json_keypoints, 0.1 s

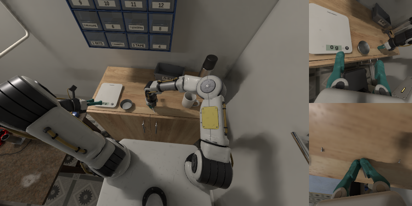R 432 66 12, 0 0 -100, 48 -88 0, 0. L 341 373 157, 63 -52 -58, -35 -85 39, 72. Camera 12 8 694, 55 5 -83, 9 -100 0
{"right": {"points": [431.5, 66.1, 132.4, 427.2, 74.9, 12.4, 436.7, 57.3, 12.4]}, "left": {"points": [266.4, 435.7, 226.7, 325.5, 334.1, 174.6, 357.5, 412.6, 138.9]}}

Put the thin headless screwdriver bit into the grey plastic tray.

{"right": {"points": [421.1, 63.1, 129.5, 417.4, 72.0, 9.5, 425.4, 53.7, 9.5]}, "left": {"points": [266.2, 435.6, 226.7, 325.2, 334.0, 174.6, 357.3, 412.6, 139.0]}}
